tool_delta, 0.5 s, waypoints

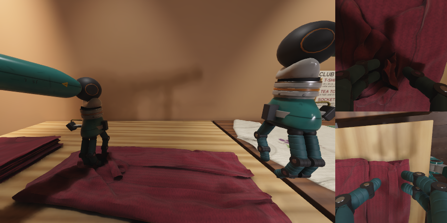R 241 172 216, 0 100 0, -1 0 -100, 33, tips 0 -25 146, 12 24 147, -12 24 147. L -242 251 347, 1 100 0, 0 0 100, 37, tips 0 28 145, 12 -27 146, -12 -26 146. Base. Head 0 14. Camera 288, 0 24 97, 100 0 0

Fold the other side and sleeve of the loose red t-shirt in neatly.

R500500500500500500501t500500501i500500500m500500500 L500514500500500500508t500504500i500496500m500496500 B500500500 E500499
